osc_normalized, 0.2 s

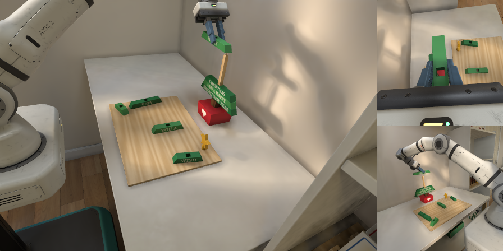R 705 75 324, -2 -70 -71, -100 3 0, 25. Base. Camera 276 -553 529, 39 69 -61, 90 -43 9

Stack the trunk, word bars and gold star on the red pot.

[0.124, -0.072, -0.043, 0.003, 0.003, 0.012, 0.98, 0.000, 0.000, 0.000]
